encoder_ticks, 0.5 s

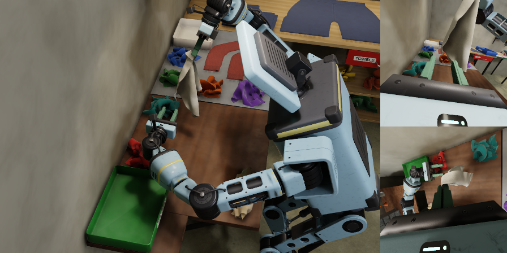R joints 144 36 -65 93 -76 99 65, 512 -142 414, 34 34 -88, 6 -94 -34, 2. L joints 100 24 -73 73 -19 50 -90, 587 -43 191, -9 -99 4, -100 9 -1, 39. Torso joints 352. Base. Camera 260 1348 1387, 13 -74 -67, -98 -20 3
3690,2463,1306,3103,1183,3176,2784,2,3186,2326,1222,2884,1829,2611,1029,39,352,0,0,2048

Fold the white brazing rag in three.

3690,2463,1306,3103,1183,3176,2784,0,3192,2274,1218,2860,1816,2583,1035,39,352,0,0,2048
